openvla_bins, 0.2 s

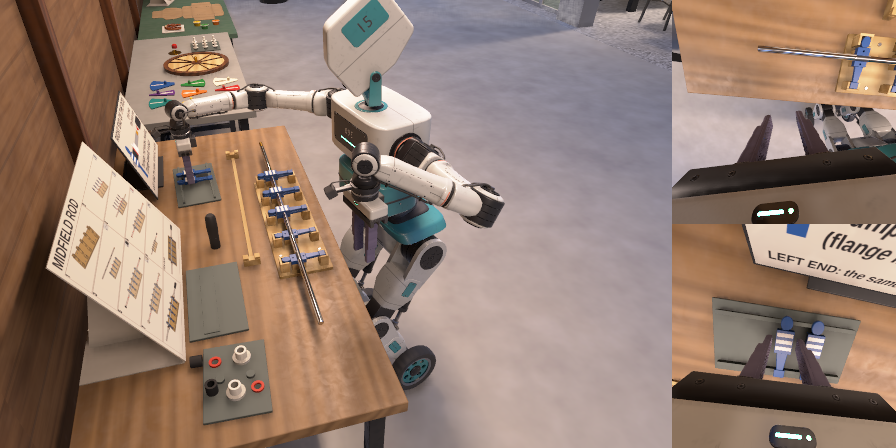R -535 -172 1886, 2 81 59, -32 -55 77, 44. L 70 67 1282, 2 81 59, -48 -51 72, 44. Base. Camera 994, -2 -81 -59

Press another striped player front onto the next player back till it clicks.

128 128 128 128 128 128 9 128 128 128 128 128 128 88 128 128 128
